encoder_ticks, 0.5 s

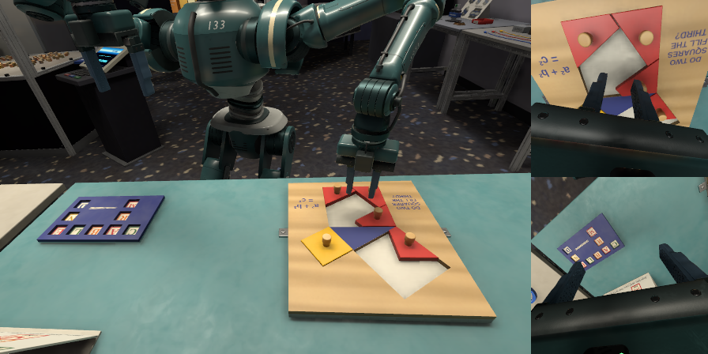R joints 117 8 -89 82 -64 98 -104, 415 30 316, 0 0 -100, 0 100 0, 110. L joints 23 114 -52 123 96 -56 16, 262 469 66, -1 0 -100, 0 100 0, 36. Torso joints 370. Base. Camera 768 501 449, -72 -38 -57, -42 91 -8
3375,2140,1039,2981,1315,3166,866,110,2312,3343,1453,3446,3138,1406,2231,36,370,0,0,2048

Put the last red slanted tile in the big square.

3375,2140,1039,2981,1315,3166,866,110,2300,3214,1535,3179,3168,1291,2056,36,370,0,0,2048
